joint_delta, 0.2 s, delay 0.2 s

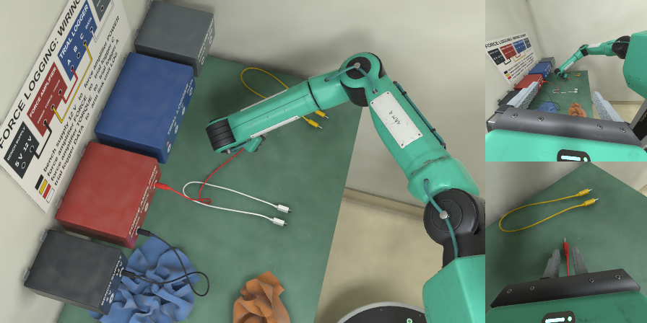R joints 44 75 -69 82 -119 100 151, 389 -700 865, -51 -41 -76, -62 79 0, 25. L joints 60 25 -20 103 -64 84 -49, 526 72 1347, -21 -95 -24, -90 28 -33, 110. Torso joints 705. Camera 523 45 2266, -5 -42 -90, -99 12 0

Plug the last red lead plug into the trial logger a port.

R474491491471499460500500
